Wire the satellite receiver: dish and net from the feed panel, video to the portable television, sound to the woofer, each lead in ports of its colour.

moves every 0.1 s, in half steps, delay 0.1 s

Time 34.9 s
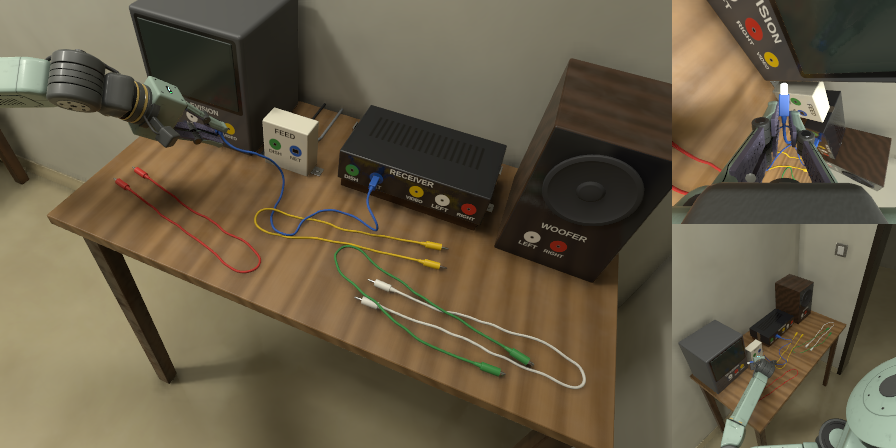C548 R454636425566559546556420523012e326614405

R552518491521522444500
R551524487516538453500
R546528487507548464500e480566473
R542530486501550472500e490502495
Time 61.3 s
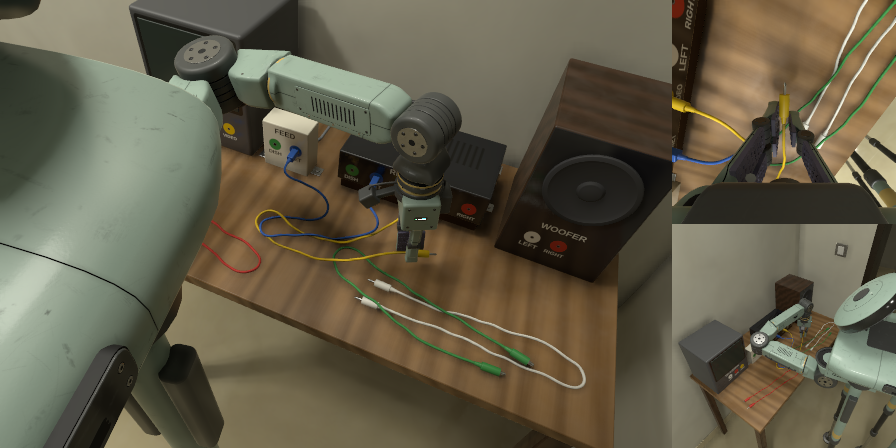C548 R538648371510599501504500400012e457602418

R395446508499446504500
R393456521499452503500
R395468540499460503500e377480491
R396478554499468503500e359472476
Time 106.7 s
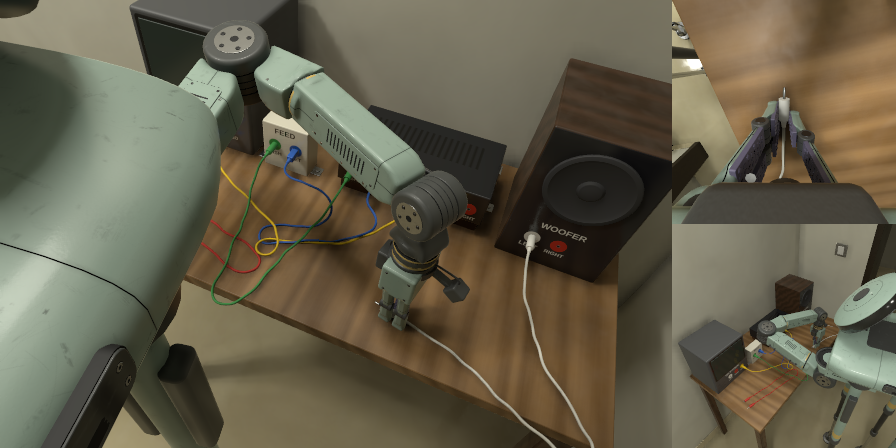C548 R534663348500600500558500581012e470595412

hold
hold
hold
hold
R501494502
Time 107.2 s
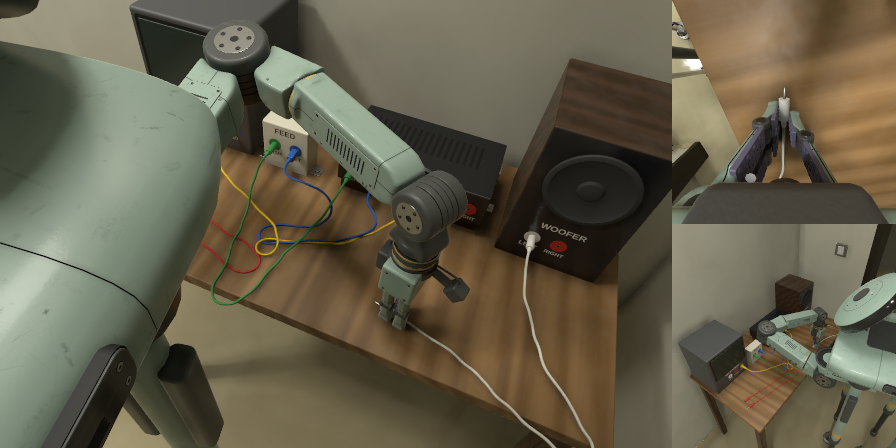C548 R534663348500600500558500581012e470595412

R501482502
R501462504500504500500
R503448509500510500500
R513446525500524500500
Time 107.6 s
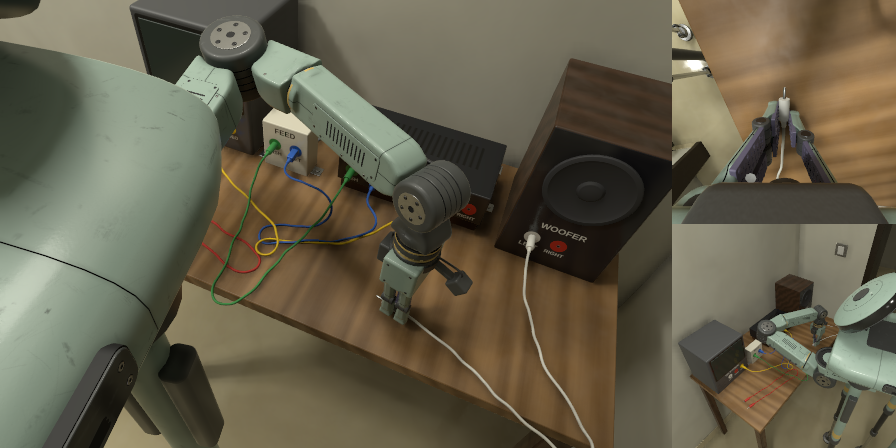C548 R534658349500600500560500580012e470593412

R521454544500540500500
R530462564501558502500
R536468574501570502500
R540472580500574500500
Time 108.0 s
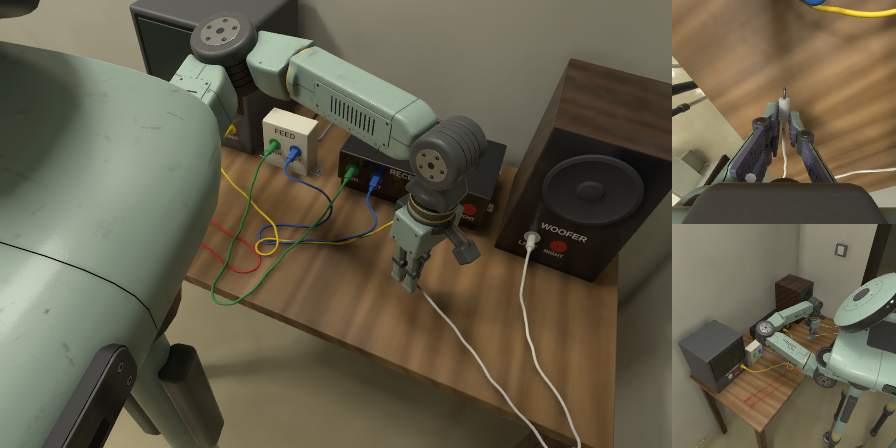C548 R539648360500600500582500557012e467592413

R538476580502574499500
R538478580502576499500
R537482578502576499500
R536496574502572499500e504508501
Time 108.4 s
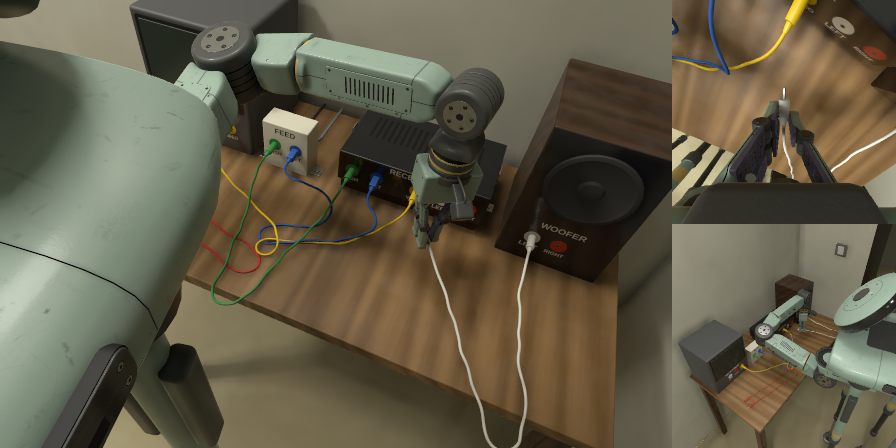C548 R547643376499600500600501506012e466596414

R532512569502566499500e502498499
R524526551499550498500e498500501
R516530535501532497500e501512502
R508526516502516499500
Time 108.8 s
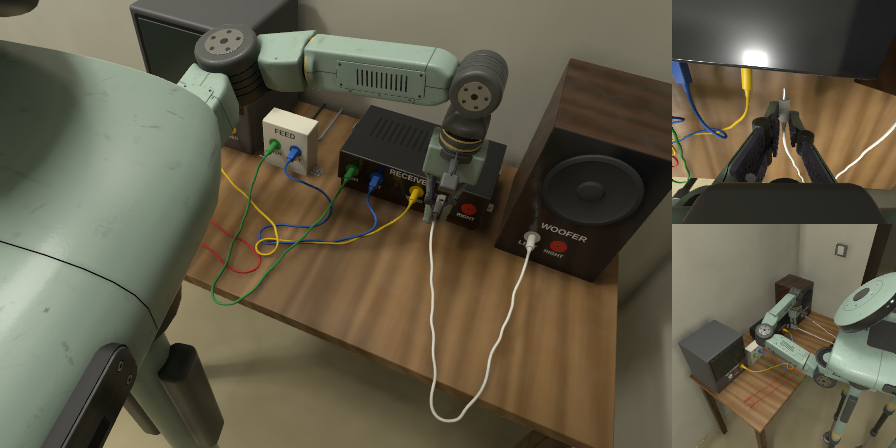C548 R553646389500600499594500465012e467597414

R501518504
R500510500
R500506500
hold
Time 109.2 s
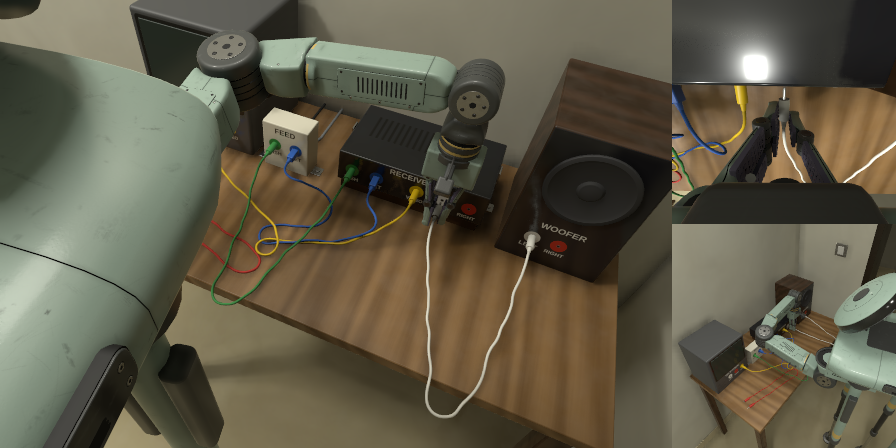C548 R554649391500600500592500461012e467599414

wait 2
R503500501
R504500505
R504500507
R503500509
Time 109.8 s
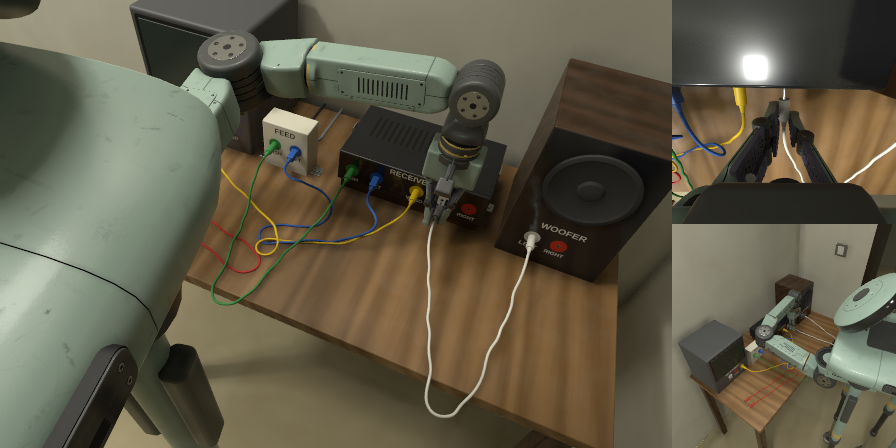C548 R554650391500600500592500461012e468600414

R504500511
R504500513
R506500511
R505500509
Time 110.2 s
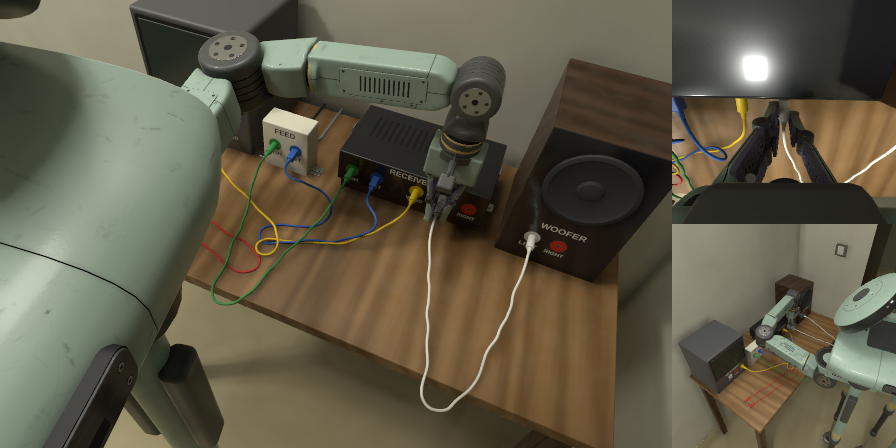C548 R555650393500600500592500461012e468600414

hold
R501500504
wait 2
R503500508
R506500513501500497500
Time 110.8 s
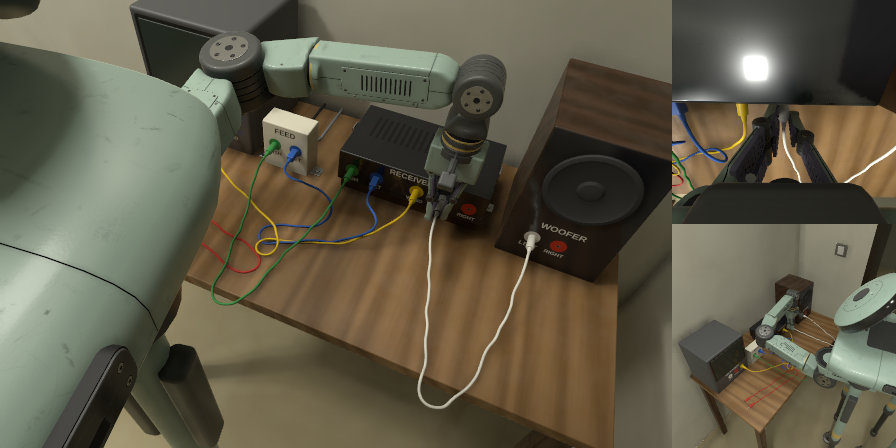C548 R555650394499600500592500461012e468600414

R508500518503500497500
R509502520
hold
R506500513
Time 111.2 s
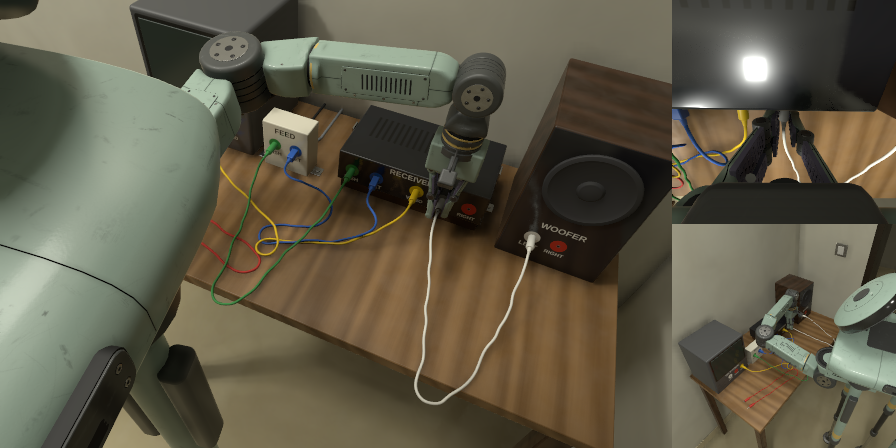C548 R556650395500600500592500461012e468600414

hold
hold
R501500504
R499500498
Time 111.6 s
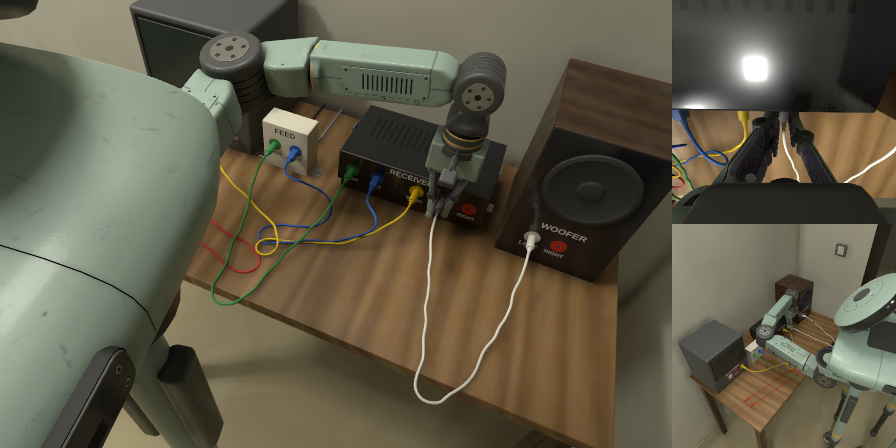C548 R556649395500600500592500461012e469600414

R499500496
hold
hold
R500498500500500500513
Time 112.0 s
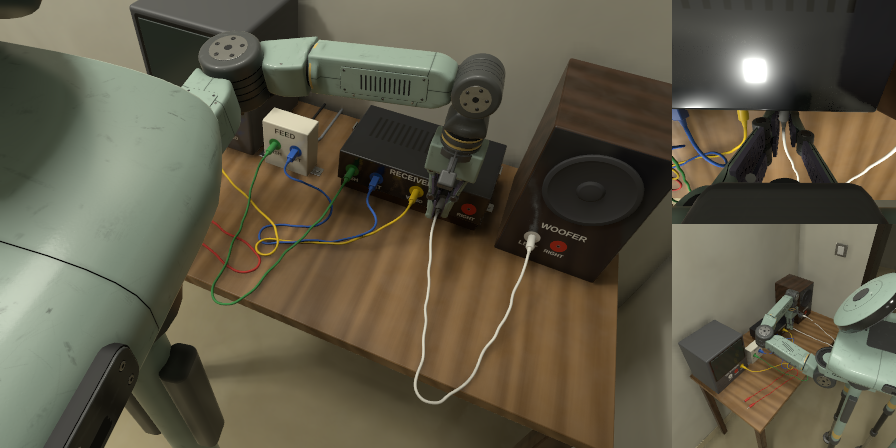C548 R556650395501600501592500461012e468600415

hold
R500500500
hold
hold
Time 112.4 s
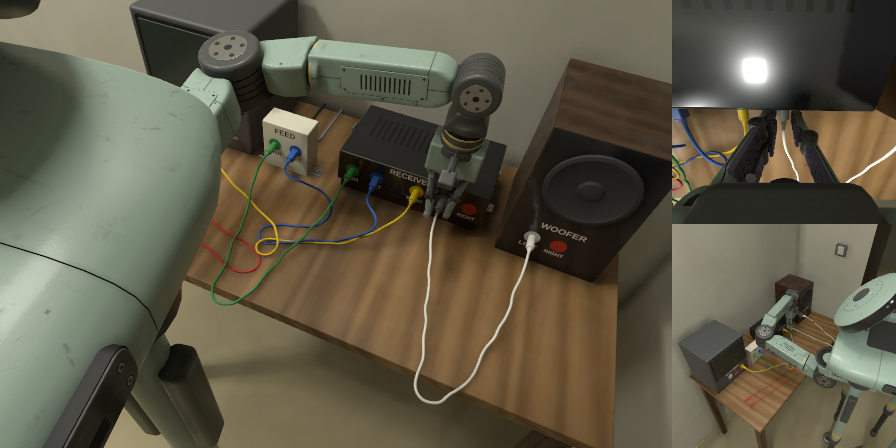C548 R556649395501600501592500461023e468600414

hold
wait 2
R499488498
R497476497
R484460497500496500500
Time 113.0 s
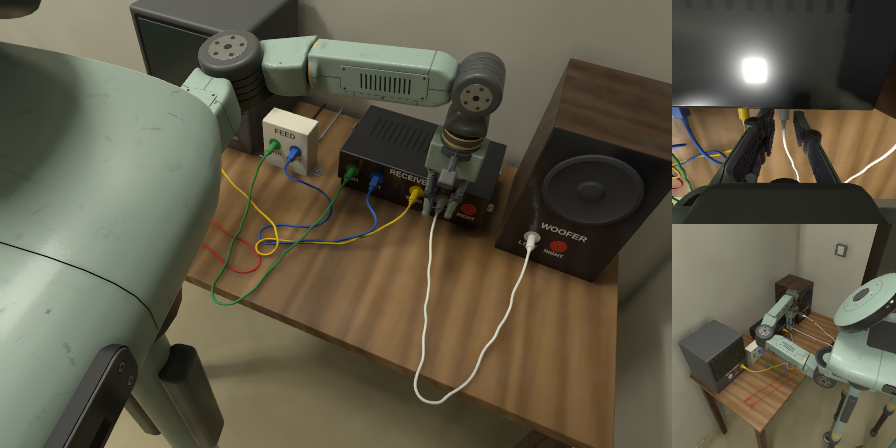C548 R556648395501600501592500461025e468599414

R468454498499492503500
R438464504499484503500
R411474511500478500500
R389486516500472500500
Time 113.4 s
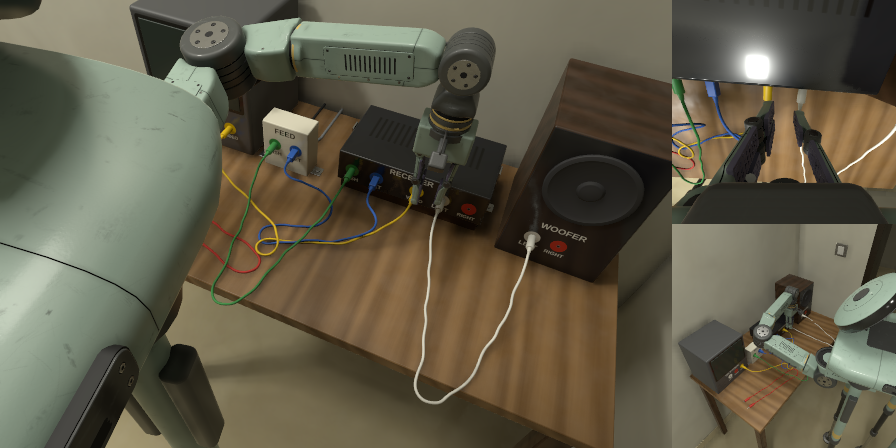C548 R546640395500600501595500469025e462595415

R381492517498470501500
R377494518498468501500
R377494518498468501500
R377494518499468503500
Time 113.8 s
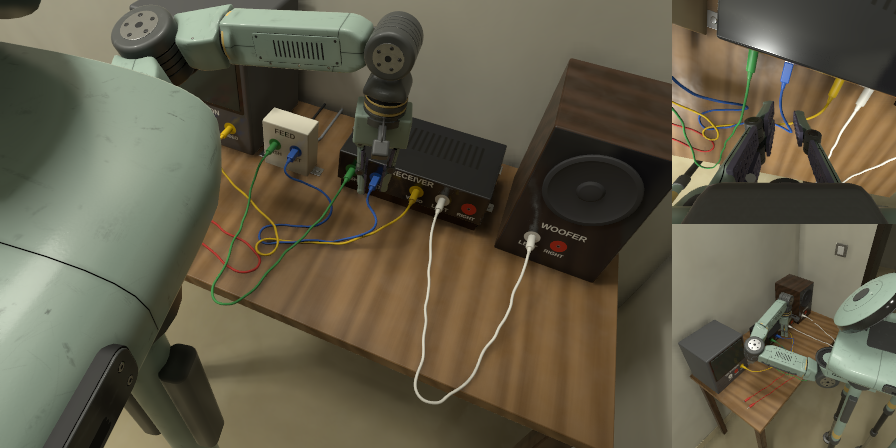C548 R522638399501600501599499490025e438594418

R377494518499468503500e371478469
R379494518499468503500e371472457
R377494518499468503500e373486450
R375498519498468501500
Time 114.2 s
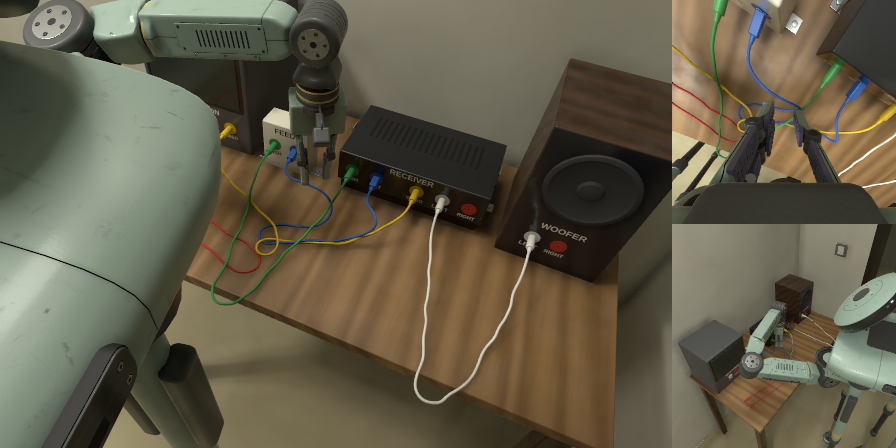C548 R496637403500600501599499513025e411590412

R377502518498470501500
R379506518499470503500e388508426
R377510516499468503500e390488404
R379512516499468503500e399496401
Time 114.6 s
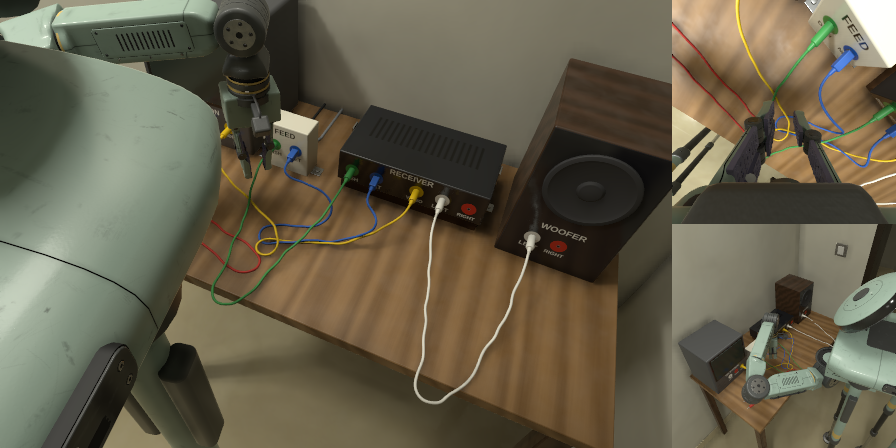C548 R470637407500600501594500535025e385593399

R379512518500468500500e412518403
R378514520500468500500e421514396
R377514518498468501500e432494386
R379512518499468503500e445496392
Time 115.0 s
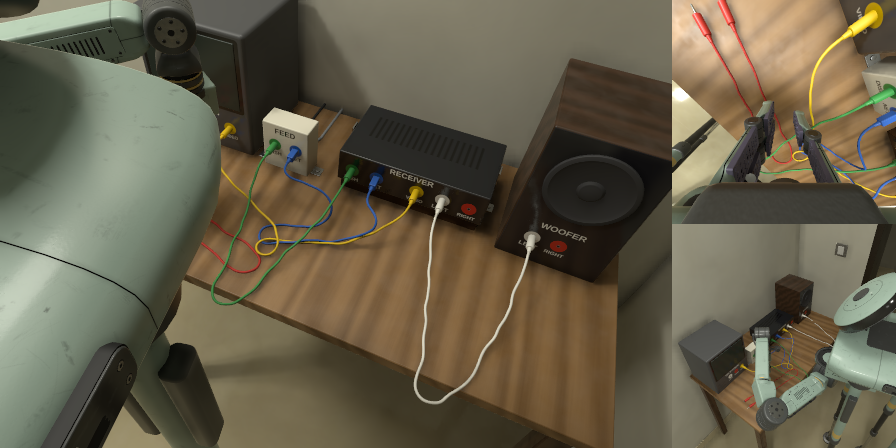C548 R445640410501600500583499556025e365594377

R379512518501468502500e454514402
R384516518501470502500e465520415
R391520516501474502500e473524427
R416530514501478502500
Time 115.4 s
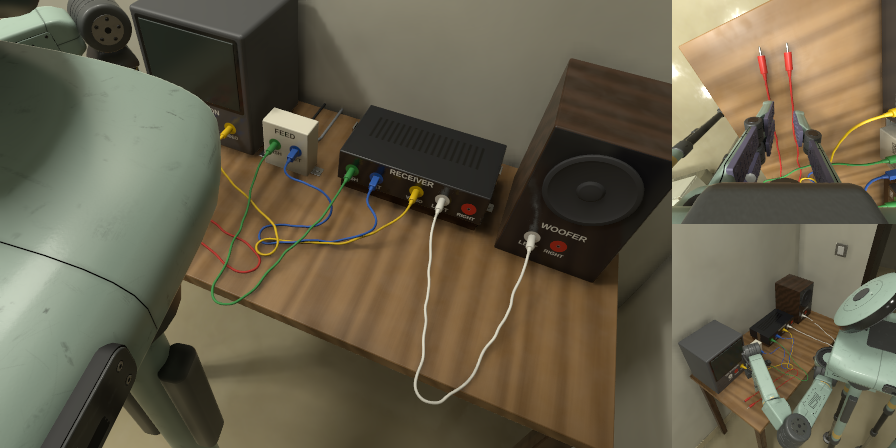C548 R420643414501600500568500573025e355596355

R442542509501484502500
R474540505
R492532501
R500518500
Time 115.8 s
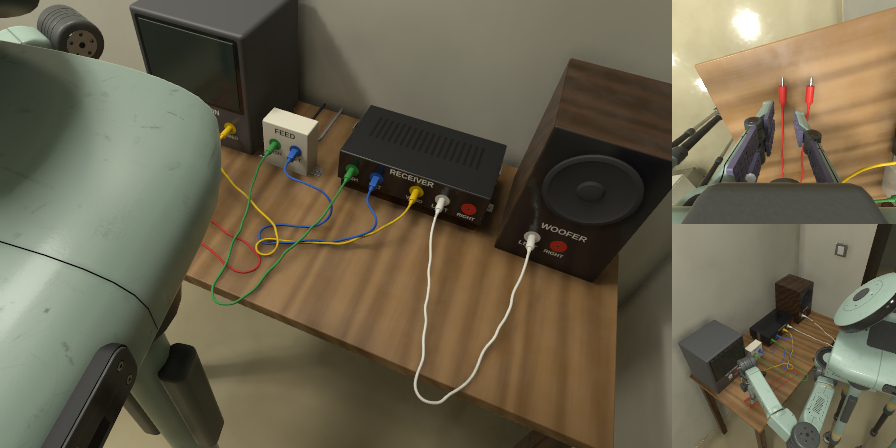C548 R409651415500600500561500579025e352602347

R501508502
hold
hold
hold
R498506501500498500500
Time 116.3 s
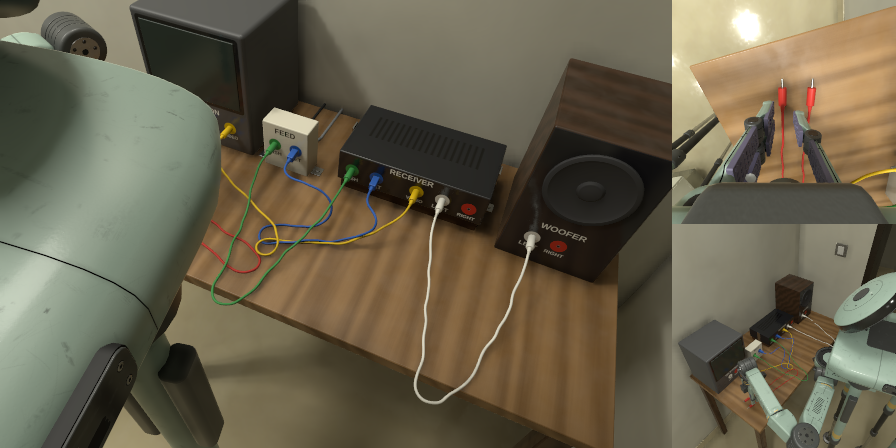C548 R410653415500600500562500579025e351603347

R496516501
R496530501500498500500
R496538501500498500500
R496538501
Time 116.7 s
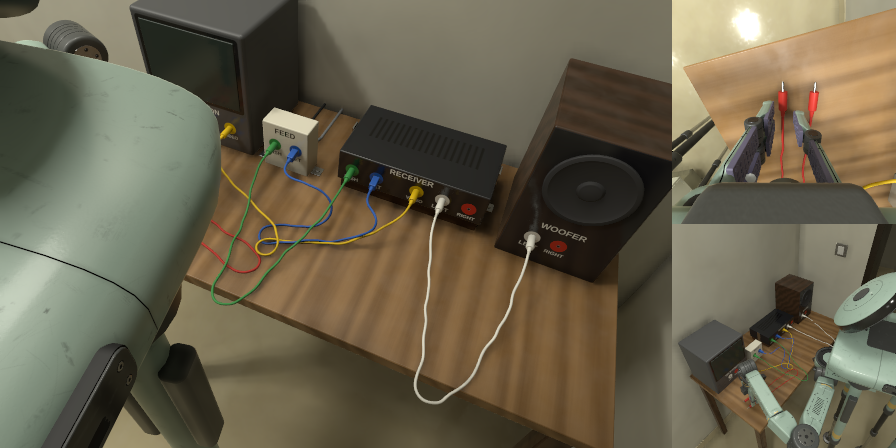C548 R409657416500600500561500580025e351605347

R498532501
R500522500
R500514500
hold
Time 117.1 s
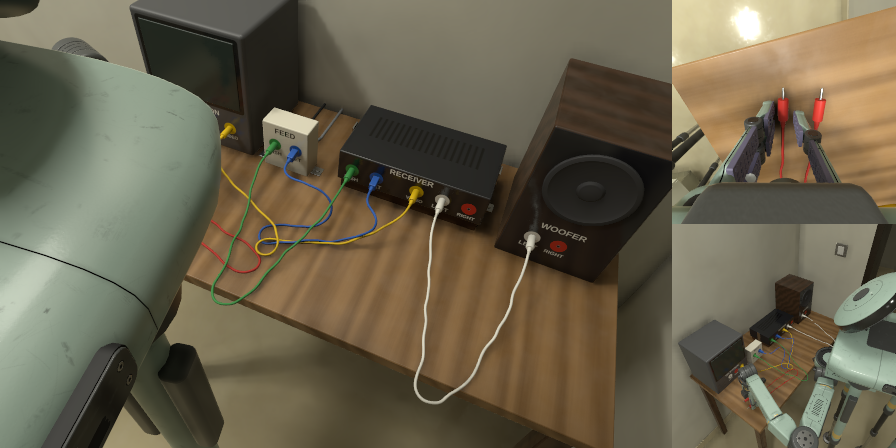C548 R408663416500600500560500580025e351608347

hold
R500506500500500500490
R500506500500500500490
R500506500500500500490
R500506500500500500477
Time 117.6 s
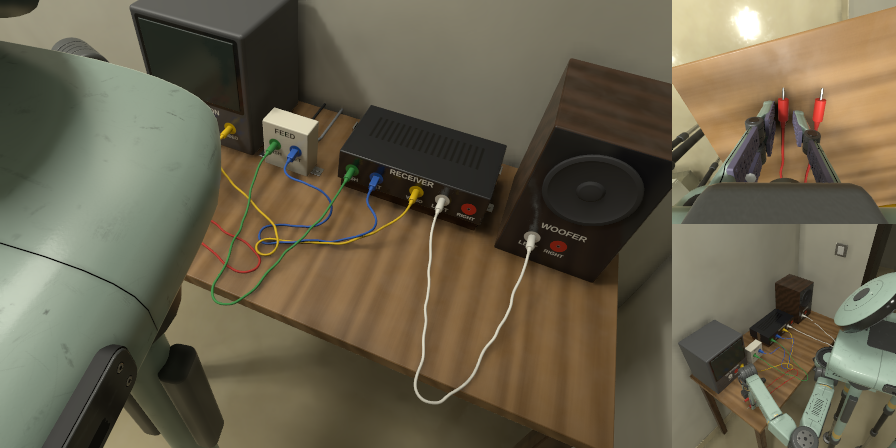C548 R408663416500600500560500580020e351608347

hold
hold
hold
hold
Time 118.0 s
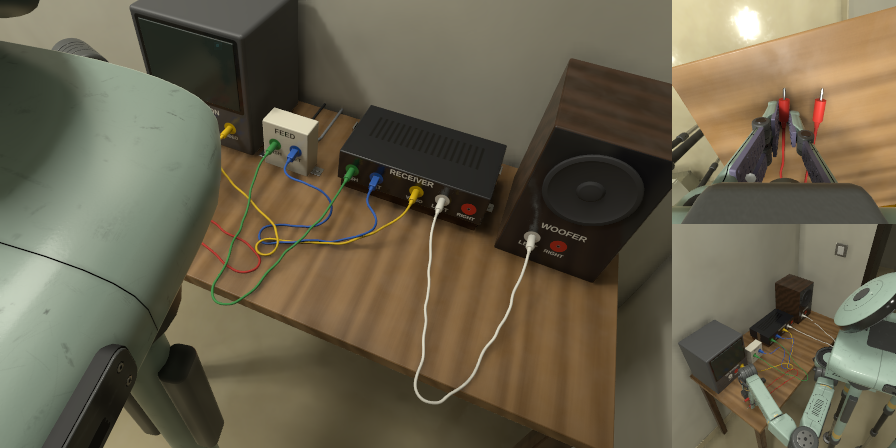C548 R408663416500600500560500580012e351608347

hold
hold
R500492500
R502478499
R502454499
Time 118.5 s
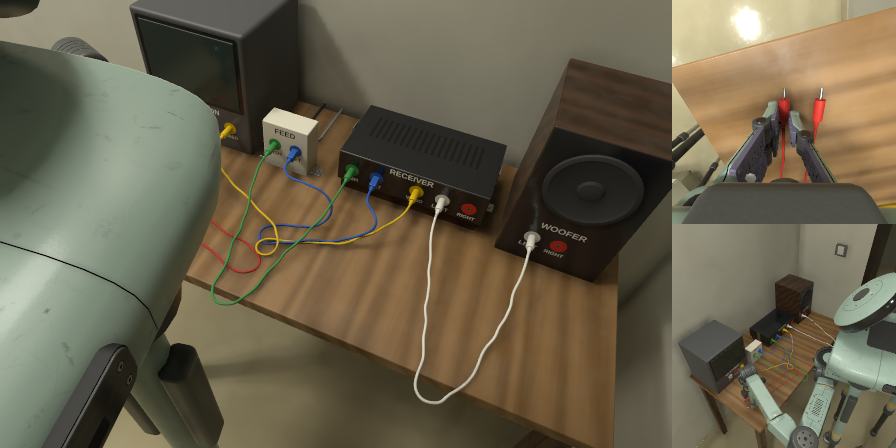C548 R408662416500600500560500580011e351608347

R506434498500504500500
R515416499500510500500
R523402499500514500500e516428511
R531390498500520500500e523410511
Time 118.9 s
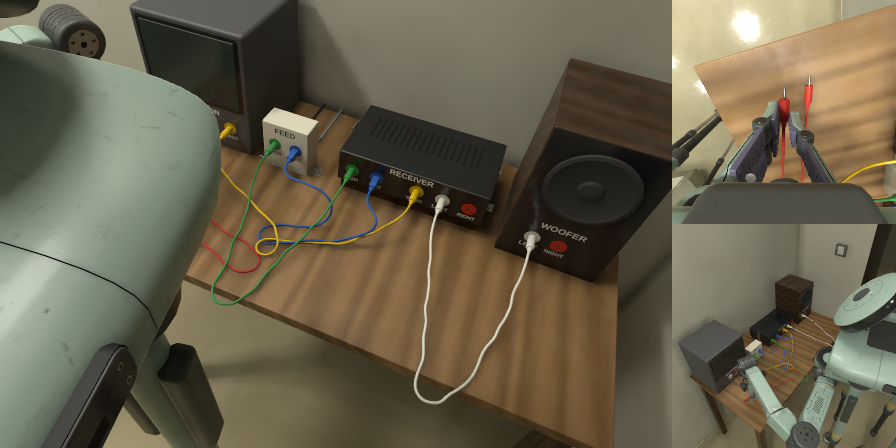C548 R411647416500600501564500577011e352602348

R535388497500522500500e527420516
R539394497500524500500
R547402495498524501500
R562428490498524501500
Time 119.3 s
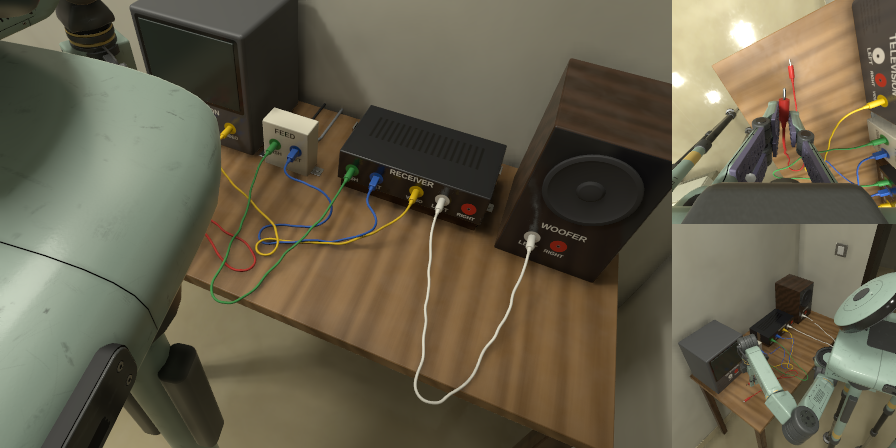C548 R418624415499600501575500566011e357586351

R582456485499524498500
R599486481499524498500
R612506477500524500500e538486574
R616516476500524500500e545484578
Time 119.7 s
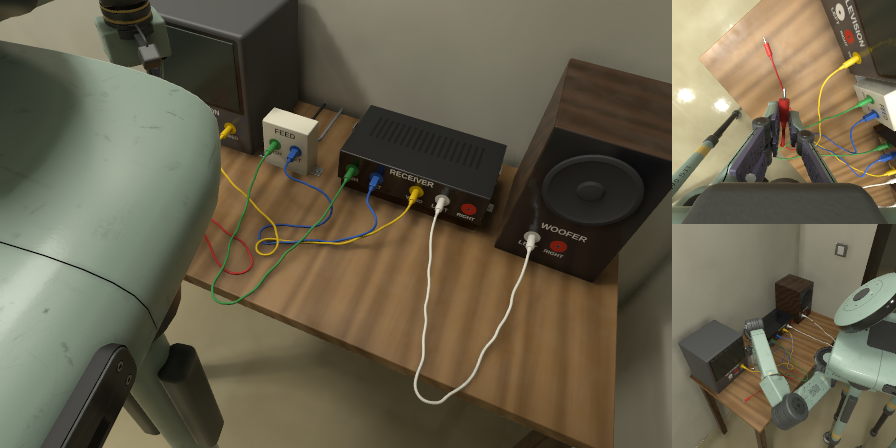C548 R436616411499600500586500552011e363579361

R614516476499524498500e552480573
R614516476499524498500e560490583
R614516476501524497500e569512599
R618518475501524497500e581516603
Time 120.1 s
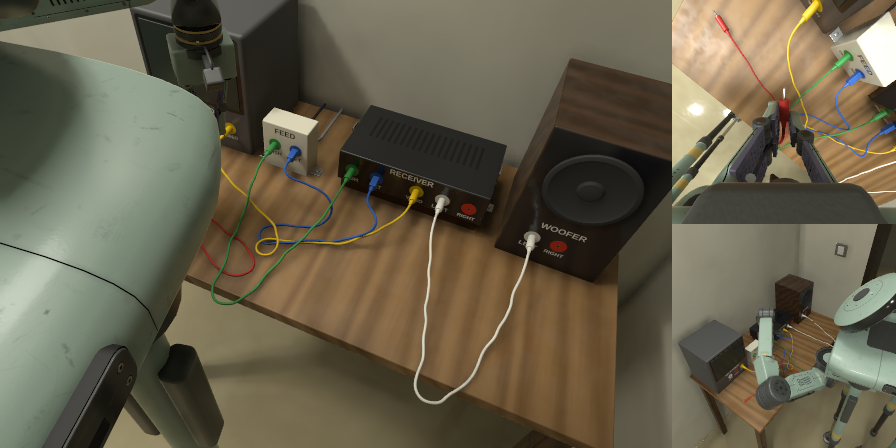C548 R461620406499600501593501536011e374575378

R616518476499524498500e591502588
R616516474499524498500e600510584
R616514476499524498500e609514579
R614516476501524497500e612506563
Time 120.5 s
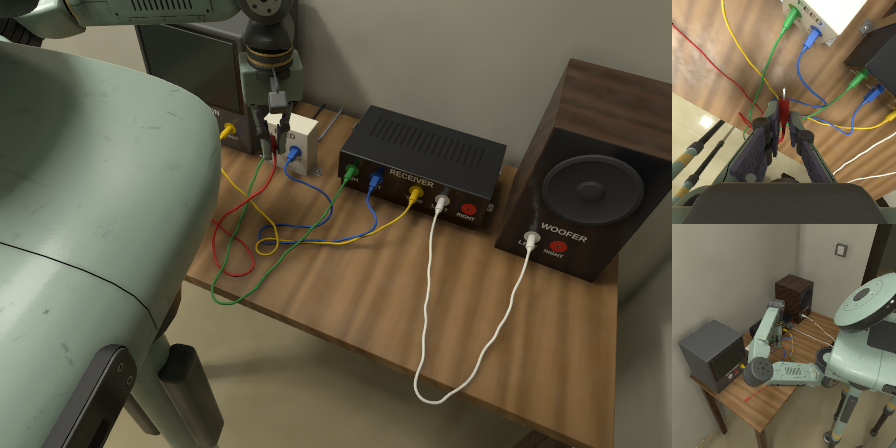C548 R485623401499600501598501519011e394576398

R616516476502524499500e619514559
R614516476502522499500e622526554
R615516478499522498500
R615516478499524498500
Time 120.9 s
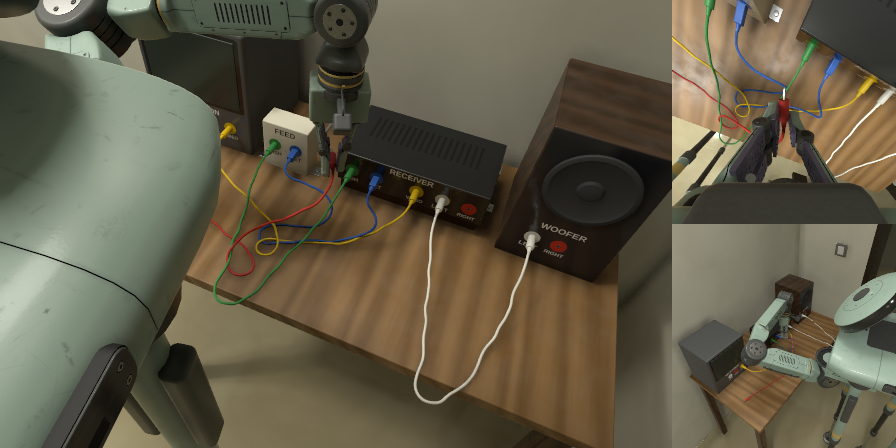C548 R509626395499600501600501502011e420580411

R616518476501526497500
R615522478501524497500
R614528481501524497500
R611538484501524497500
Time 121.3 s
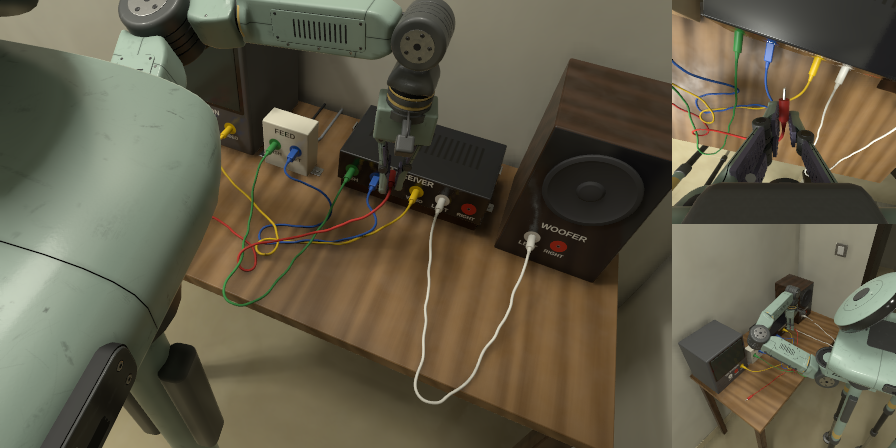C548 R534630390499600501599501484011e445581414

R607546485501524497500
R603550486501522497500
R595552489501520497500
R576550493501516497500
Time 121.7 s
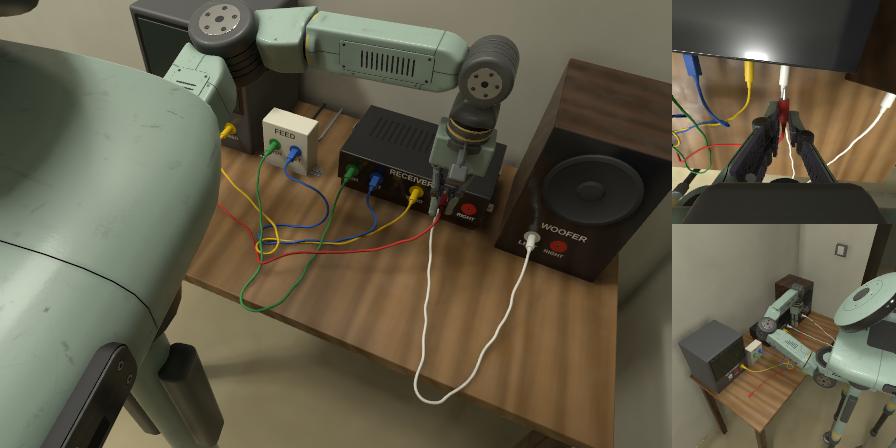C548 R556640386500600501595501467011e467586411

R552548497501512497500
R523536501
R507522502
R501510502
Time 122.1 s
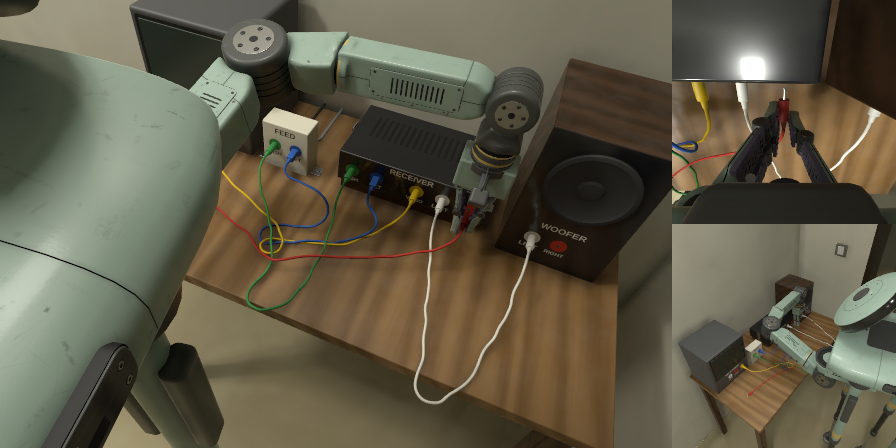C548 R565649385501600502592500461011e478592408

R499504503
R499502503
hold
hold
R501502504
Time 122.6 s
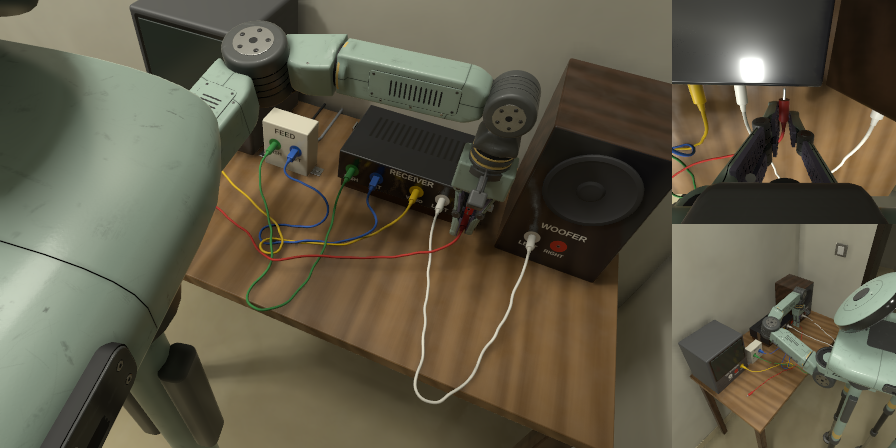C548 R565649386501600502592500461011e478593409

R502502506
R503500508
R503500509
R504500511
